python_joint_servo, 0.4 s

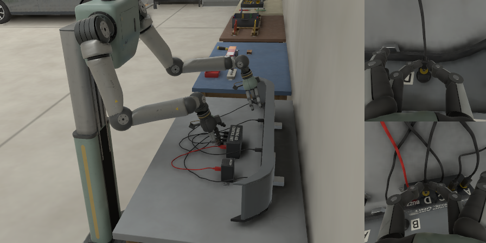R joints 14 13 -34 94 -40 -68 -14, 532 -33 55, 38 17 -91, -4 99 17, 6, tips 0 -11 143, 23 103 129, 0 13 145, -23 103 129. L joints 26 9 16 69 -29 -74 -81, 685 378 97, 38 0 -93, 2 100 1, 6, tips 0 11 144, 23 -77 145, 0 -13 146, -23 -87 141. Torso joints 938. Base. Camera 754 -1608 896, -22 88 -42, 97 22 -4
right.servo_j([0.241, 0.232, -0.594, 1.637, -0.691, -1.191, -0.249])
right.gripper.move(0.006)
right.move_thumb(0.000, -0.011, 0.143)
right.move_index(0.023, 0.103, 0.129)
right.move_middle(0.000, 0.013, 0.145)
right.move_ring(-0.023, 0.103, 0.129)
left.servo_j([0.462, 0.163, 0.283, 1.211, -0.499, -1.290, -1.407])
left.gripper.move(0.006)
left.move_thumb(0.000, 0.011, 0.144)
left.move_index(0.023, -0.077, 0.145)
left.move_middle(0.000, -0.013, 0.146)
left.move_ring(-0.023, -0.087, 0.141)
torso.move(0.938)
base.move(0.000, 0.000, 0.000)

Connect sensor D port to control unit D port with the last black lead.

right.servo_j([0.268, 0.219, -0.588, 1.597, -0.694, -1.180, -0.259])
right.gripper.move(0.000)
right.move_thumb(0.000, 0.022, 0.120)
right.move_index(0.023, 0.103, 0.128)
right.move_middle(0.000, -0.036, 0.104)
left.servo_j([0.497, 0.176, 0.256, 1.152, -0.479, -1.264, -1.409])
left.gripper.move(0.000)
left.move_thumb(0.000, -0.021, 0.123)
left.move_middle(0.000, 0.039, 0.098)
left.move_ring(-0.023, -0.088, 0.141)
